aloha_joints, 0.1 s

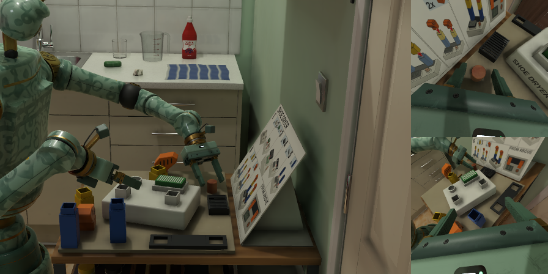R joints 31 54 8 112 -113 99 -64, 501 -306 205, 41 71 -57, 86 -50 0, 110. L joints 79 27 -76 71 -108 44 -30, 690 57 51, 46 -62 -64, -80 -60 0, 57. Torso joints 245. Base. Camera 868 -1567 794, -11 93 -35, 99 13 2
[1.371, 0.470, -1.323, 1.240, -1.880, 0.763, -0.520, 0.52, 0.535, 0.939, 0.138, 1.958, -1.968, 1.730, -1.111, 1.00, 0.245, 0.000, 0.000, 0.000]

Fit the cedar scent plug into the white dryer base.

[1.367, 0.463, -1.323, 1.228, -1.878, 0.757, -0.527, 0.52, 0.535, 0.939, 0.139, 1.958, -1.968, 1.730, -1.112, 1.00, 0.245, 0.000, 0.000, 0.000]
